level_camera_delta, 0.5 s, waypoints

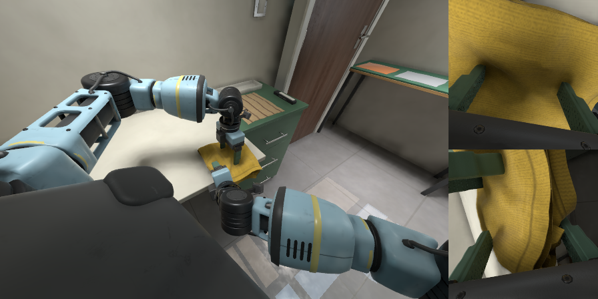R -17 426 299, -21 55 81, 30 82 -48, 79. L 19 417 398, 1 100 -2, 50 -2 -87, 90. Base. Head 42 45. Camera 438, 0 71 71, 100 0 0

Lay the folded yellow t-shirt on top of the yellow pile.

R506496494500500499478 L500502500500500500500 B500500500
